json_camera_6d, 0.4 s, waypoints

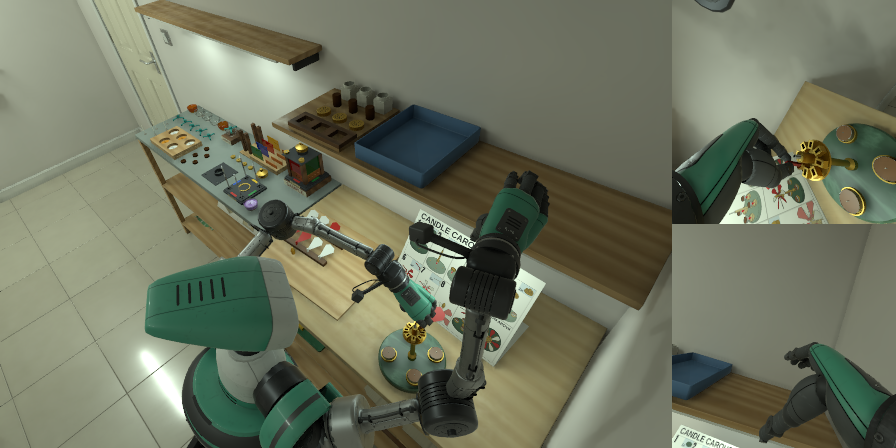R 266 -27 648, 23 -8 97, 51 -84 -19, 96, tips 15 -12 123, 21 106 124, 4 106 125, -13 107 122, -28 104 102. L 228 261 1038, 39 55 74, -54 -51 67, 0, tips 15 -40 124, 17 -55 126, 6 -44 66, -10 -42 59, -22 -41 53. Base. Camera 1133, -9 -71 -70
{"right": {"position": [0.266, -0.027, 0.648], "rotation": [-0.826, -0.542, 0.154, 0.512, -0.837, -0.194], "gripper": 0.096, "thumb": [0.015, -0.012, 0.123], "index": [0.021, 0.106, 0.124], "middle": [0.004, 0.106, 0.125], "ring": [-0.013, 0.107, 0.122], "little": [-0.028, 0.104, 0.102]}, "left": {"position": [0.228, 0.261, 1.038], "rotation": [-0.750, 0.654, -0.099, -0.537, -0.515, 0.668], "gripper": 0.000, "thumb": [0.015, -0.040, 0.124], "index": [0.017, -0.055, 0.126], "middle": [0.006, -0.044, 0.066], "ring": [-0.010, -0.042, 0.059], "little": [-0.022, -0.041, 0.053]}, "base": [0.000, 0.000, 0.000]}

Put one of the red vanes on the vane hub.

{"right": {"position": [0.266, -0.028, 0.648], "rotation": [-0.826, -0.542, 0.154, 0.512, -0.837, -0.194], "gripper": 0.096, "thumb": [0.015, -0.012, 0.123], "index": [0.021, 0.106, 0.124], "middle": [0.004, 0.106, 0.125], "ring": [-0.013, 0.107, 0.122], "little": [-0.028, 0.104, 0.102]}, "left": {"position": [0.228, 0.261, 1.040], "rotation": [-0.750, 0.653, -0.104, -0.541, -0.515, 0.664], "gripper": 0.000, "thumb": [0.016, -0.047, 0.123], "index": [0.017, -0.049, 0.124], "middle": [0.006, -0.044, 0.067], "ring": [-0.010, -0.041, 0.059], "little": [-0.021, -0.041, 0.053]}, "base": [0.000, 0.000, 0.000]}
